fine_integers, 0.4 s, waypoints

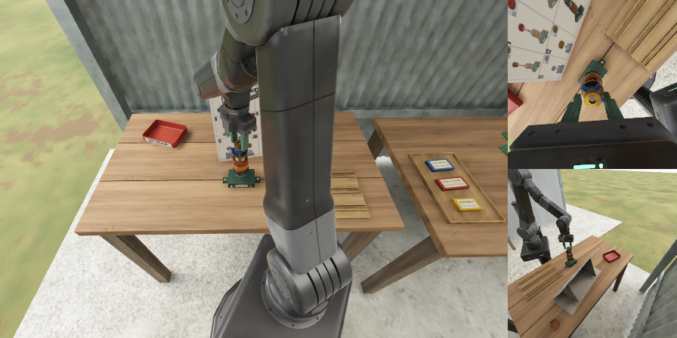R 352 308 1023, -1 0 -100, -37 -93 0, 40. Base. Head 26 51. Camera -101 35 1544, 56 28 -78, 44 -90 0
35180,30807,102341,30849,-5939,-84,4030,0,0,0,4552,8914

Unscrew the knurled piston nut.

35161,30770,102341,25076,-18936,-74,4029,-5,2,-1,4548,8913
